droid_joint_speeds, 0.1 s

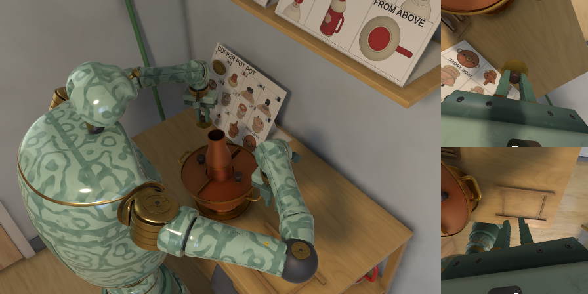R joints 78 54 -76 121 119 -116 -96, 403 -229 248, 1 0 -100, 34 -94 0, 19. L joints 59 44 -57 96 106 -121 -59, 491 268 181, 1 0 -100, -60 80 -1, 21. Torso joints 370. Base. Camera -120 -834 1309, 36 60 -72, 81 -58 -7

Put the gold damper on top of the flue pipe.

[0.00, 0.00, 0.00, 0.00, 0.00, 0.00, 0.00, 0.83, 0.55, -0.04, -0.31, 0.47, 0.66, -0.34, 0.87, 1.00, 0.000, 0.000, 0.000, 0.00]
